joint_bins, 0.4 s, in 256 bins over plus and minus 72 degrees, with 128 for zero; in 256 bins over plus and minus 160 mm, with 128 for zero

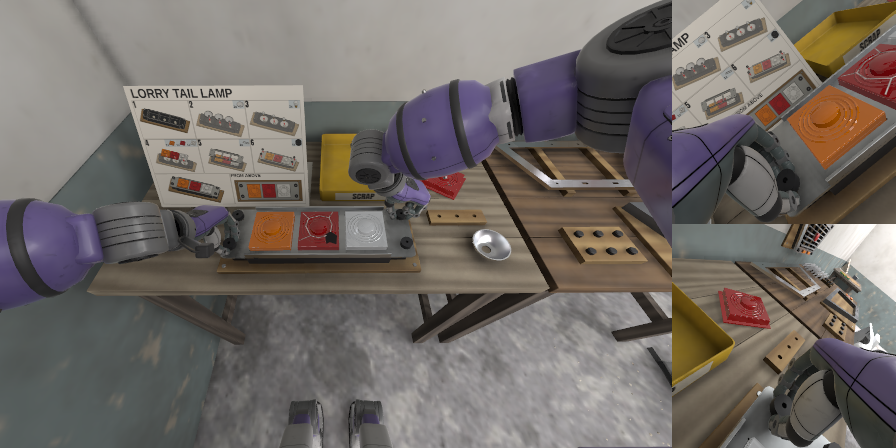R joints 111 19 -127 95 -103 88 -24, 470 -156 56, 0 0 -100, 21 -98 0, 18, tips 15 30 124, 24 64 124, 6 64 124, -10 42 56. L joints 82 75 -98 131 28 -54 72, 387 239 56, -1 0 -100, -99 11 1, 18, tips 15 -30 124, 24 -64 126, 6 -63 124, -10 -43 55. Torso joints 507. Base. Head 0 54. Camera 112 0 512, 58 0 -81, 0 -100 0

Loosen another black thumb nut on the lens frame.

128 155 127 159 71 101 70 10 128 128 128 128 128 128 128 128 128 128 128 128 122 97 138 123 136 53 210 9 128 128 128 128 129 127 128 128 128 128 128 128 129 128 128 128 128 128
